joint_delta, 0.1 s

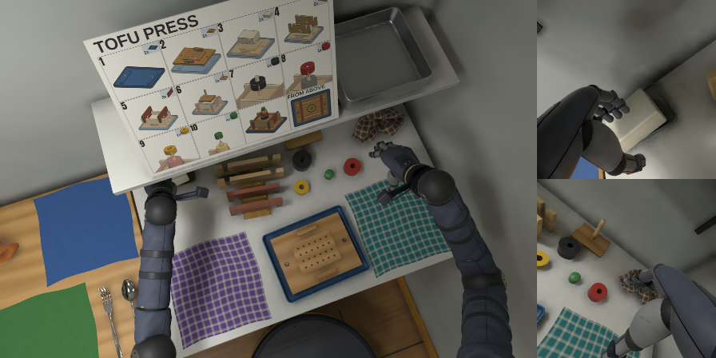R joints 31 38 -9 112 36 -96 21, 550 -310 175, 0 0 -100, 100 0 0, 96, tips 15 -12 123, 21 106 124, 4 106 125, -13 107 122, -28 104 102. L joints 53 23 -40 66 28 -62 25, 736 225 79, 9 0 -100, -100 0 -9, 63, tips 14 -8 124, 21 -86 125, 4 -86 125, -13 -87 121, -27 -89 109. Torso joints 695. Base. Camera 341 84 1180, 28 -11 -96, -33 -94 1

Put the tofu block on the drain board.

R500500500501500499501500 L501499500497503499498501t500501500i500500500m500500500r500501500l500500500
